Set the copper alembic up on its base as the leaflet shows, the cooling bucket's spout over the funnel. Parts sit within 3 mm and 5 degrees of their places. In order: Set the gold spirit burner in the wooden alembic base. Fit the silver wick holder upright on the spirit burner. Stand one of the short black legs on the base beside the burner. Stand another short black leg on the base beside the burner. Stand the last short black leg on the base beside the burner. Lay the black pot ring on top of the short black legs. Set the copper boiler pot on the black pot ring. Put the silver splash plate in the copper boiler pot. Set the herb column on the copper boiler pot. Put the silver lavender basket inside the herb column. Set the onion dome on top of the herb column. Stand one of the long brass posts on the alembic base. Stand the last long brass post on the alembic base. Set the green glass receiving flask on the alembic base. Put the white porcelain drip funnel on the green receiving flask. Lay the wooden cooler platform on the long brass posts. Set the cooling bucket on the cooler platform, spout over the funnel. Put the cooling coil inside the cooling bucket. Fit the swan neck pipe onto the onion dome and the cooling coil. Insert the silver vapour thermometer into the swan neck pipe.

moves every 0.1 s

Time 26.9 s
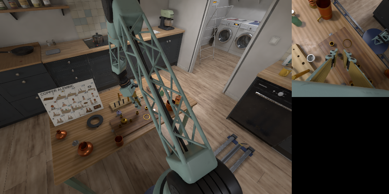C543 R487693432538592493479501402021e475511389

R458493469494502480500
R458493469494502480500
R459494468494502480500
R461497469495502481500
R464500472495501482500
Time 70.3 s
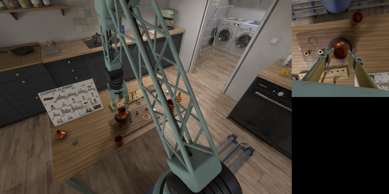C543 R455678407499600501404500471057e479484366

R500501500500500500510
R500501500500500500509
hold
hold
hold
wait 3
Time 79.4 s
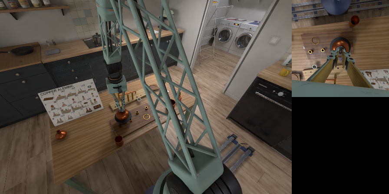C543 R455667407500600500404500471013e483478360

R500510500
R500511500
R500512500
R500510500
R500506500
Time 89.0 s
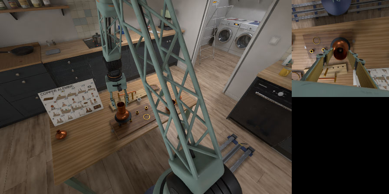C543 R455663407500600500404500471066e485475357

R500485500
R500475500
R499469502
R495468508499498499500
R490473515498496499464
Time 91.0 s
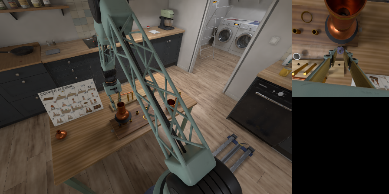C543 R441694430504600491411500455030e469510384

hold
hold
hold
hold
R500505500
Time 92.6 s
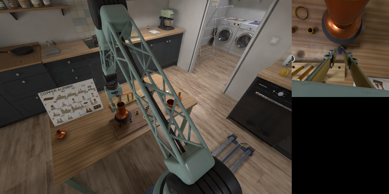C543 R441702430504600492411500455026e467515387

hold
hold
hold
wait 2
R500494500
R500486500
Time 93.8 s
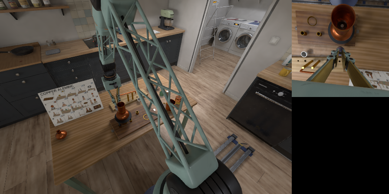C543 R441678429503600493411500455013e473499377

R502448496
R502448496
R502448496
R503449495
R504452494
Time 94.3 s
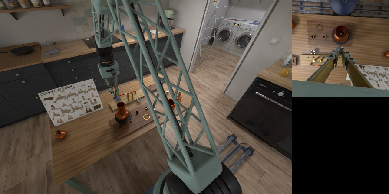C543 R443652427503600493411500455013e481482364

R507457488
R511462482
R515467477
R517472475
R518486473
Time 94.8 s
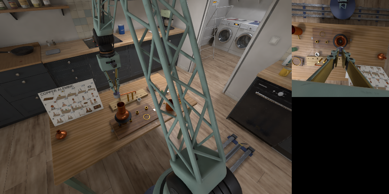C543 R449633418503600493411500455013e490467349

R518501472
R514515478
R509522485
R504520493
R501513498
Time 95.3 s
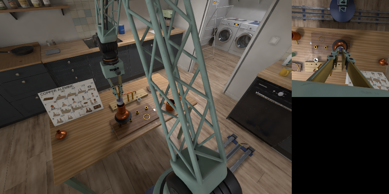C543 R455640407504600492411500455013e491466347

R500505499
R500502500
hold
hold
hold
R500503500
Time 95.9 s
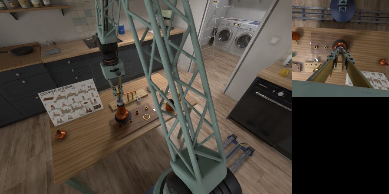C543 R455641407504600492411500455013e490466348

R500506500
R500509500
R500510500
R500514500
R500517500
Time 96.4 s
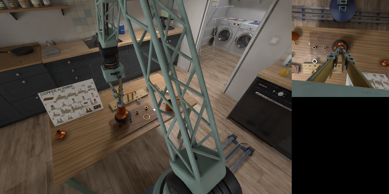C543 R455647407504600492411500455013e489469351

R500519500
R500519500
R500516500
R500512500
R500508500
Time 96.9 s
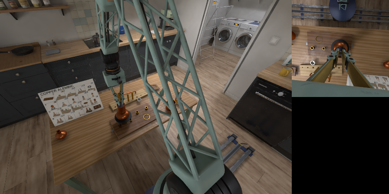C543 R455655407504600492411500455013e486474356

R500505500
hold
hold
hold
R500500500500500500510
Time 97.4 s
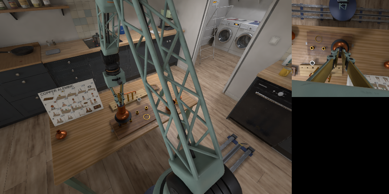C543 R455656407504600492411500455013e485474357

R500500500500500500509
hold
hold
hold
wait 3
R500493500
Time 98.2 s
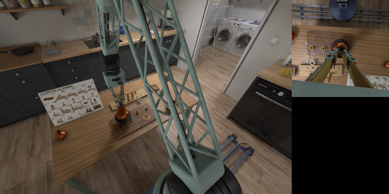C543 R455656407504600492411500455022e485474357

R499485500
R497474499
R492469498500500500518
R482473495
R472484492500500500500
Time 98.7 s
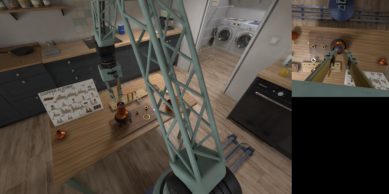C543 R450643406504600493411500455035e487468349

R462501491
R457513488501500500500
R453520488501500501500
R452522486
R452521487501500502500
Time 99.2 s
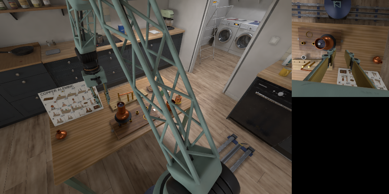C543 R426650400505600494411501455040e472474347

R452522487
R452521487501500503500
R452522487
R452522487501500503500
R451522487
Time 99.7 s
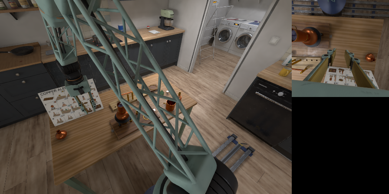C543 R400662393504600496411501455040e454485346

R452522487
R452522487501500502500
R452522487502500503500
R451522486
R452522487
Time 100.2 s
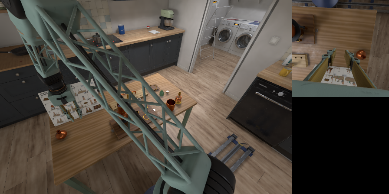C543 R374673386503600497411502455040e436498343

R452522487501500503500
R452522487
R452522487501500503500
R452522488
R454521487502500503500
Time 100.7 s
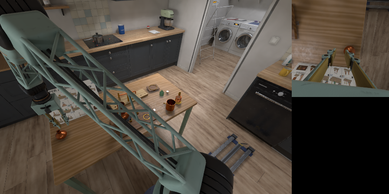C543 R349684380503600498411501455040e419514339

R460518489
R468515491
R478510495
R486506497
R494502499
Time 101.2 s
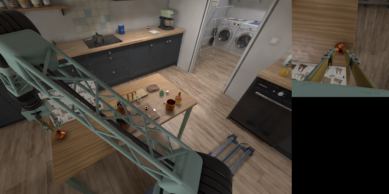C543 R336690376501600500411501455040e410525335

R498501501
hold
hold
hold
R501504500
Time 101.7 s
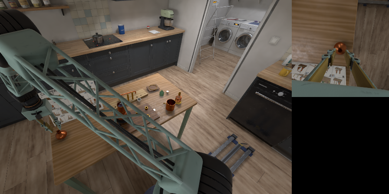C543 R335690376500600500411500455040e411524336

R501509500
R500515500
R500518501
R500518501
R500515500501500500476
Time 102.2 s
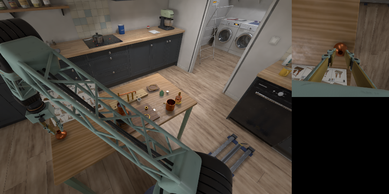C543 R336698376500600499411500455040e409529337

R500510499
R500505499500500501500
R500502501
hold
hold
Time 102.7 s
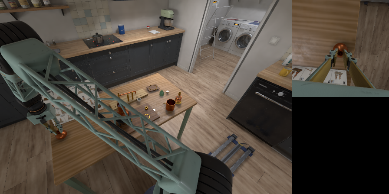C543 R336701376500600500411500455023e408531337

R500501500
R500501500500500500490
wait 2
R500493500
R503485501
R514475504
R526470507
R537468510
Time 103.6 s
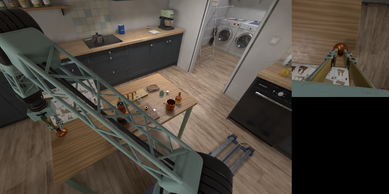C543 R340694377499600500411499455023e413522337

R544469511
R547471513
R548470513
R547470513
R547470512
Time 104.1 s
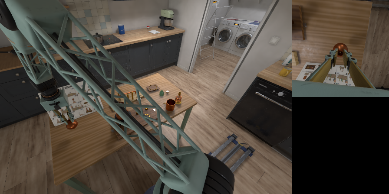C543 R363678383498600500411498455023e431501340

R547470512
R547470513
R547470513
R547470513
R547470513
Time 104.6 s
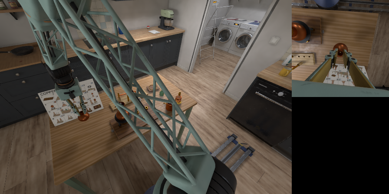C543 R391660390498600500411498455023e450484342

R547471513
R547471513
R547470513
R547470513
R547470513
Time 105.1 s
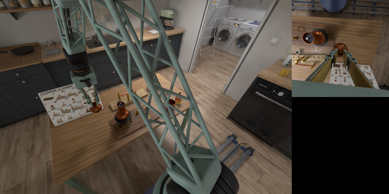C543 R416645397498600500411498455023e470471340

R547470513
R547470513
R546470513
R545473513
R542482512
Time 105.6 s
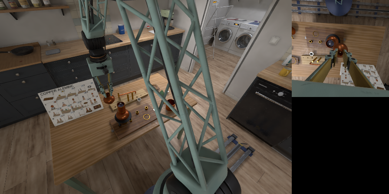C543 R441629403498600500411498455023e490460336

R538495511
R529510509
R521521506
R511522503
R503514501
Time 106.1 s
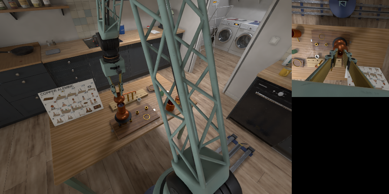C543 R455634407499600499411499455023e495461340

R500506499
hold
hold
hold
hold
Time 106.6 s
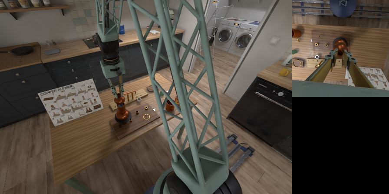C543 R455636407500600500411500455023e494461341

R500502501
R500504501
R500506500
R500507500
R500509500
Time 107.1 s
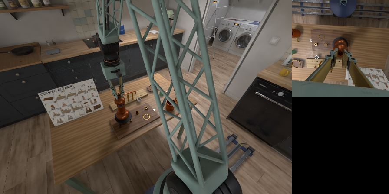C543 R455639407500600500411500455023e493463343

R500511500
R500511500
R500509500
R500506500
R500503500
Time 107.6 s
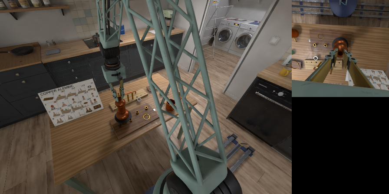C543 R455644407500600499411500455023e491465346

hold
hold
R500500500500500500510
R500500500500500500509
hold
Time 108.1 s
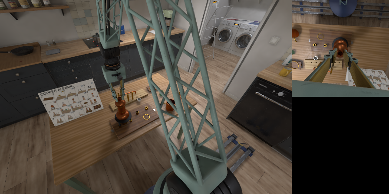C543 R455645407500600500411500455030e491465346

hold
hold
hold
R500493500
R500484500
R500473501
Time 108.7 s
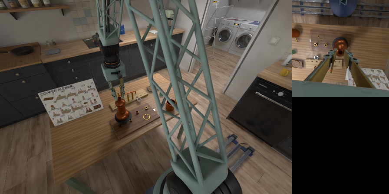C543 R455640407500600500411500455033e492464345

R500467504
R501469514
R502478525
R502496534
R502512536
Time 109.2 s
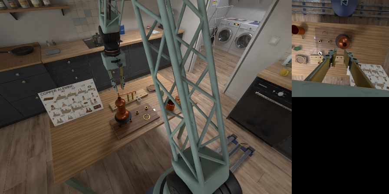C543 R456629417500600499411499455033e496461343

R502528537
R502537538
R502541539502500500500
R502541539
R502541538
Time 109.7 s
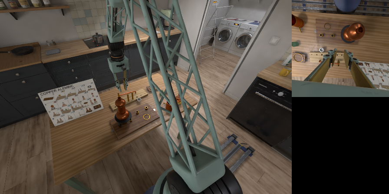C543 R457649439500600498411499455033e492477364

R503541538
R502541538
R502541538
R502541537
R502540536
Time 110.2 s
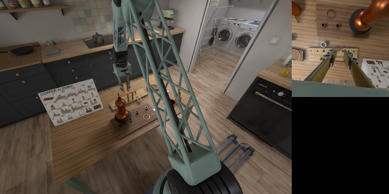C543 R458670459500600498411499455033e489497384

R502535532
R502528526
R501519518
R501512510
R500505505
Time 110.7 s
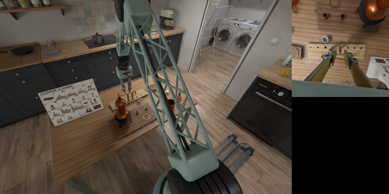C543 R459681469500600499411499455033e488511394

R500502501
hold
hold
hold
R500504500
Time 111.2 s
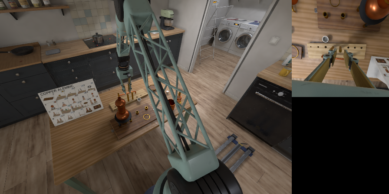C543 R459682469500600500411500455033e488511394

R500509501
R500517501
R500521500
R500520500
R500516500500500500477
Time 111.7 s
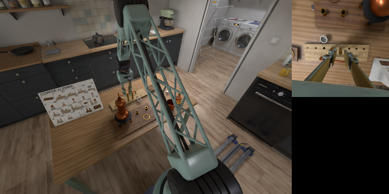C543 R459691469500600500411500455033e487516397

R500511500
R500507500
hold
hold
hold
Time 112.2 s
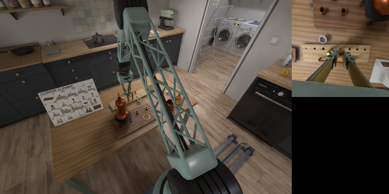C543 R459693469500600500411500455015e487519399

hold
hold
hold
R500494500
R500486500
R500479500
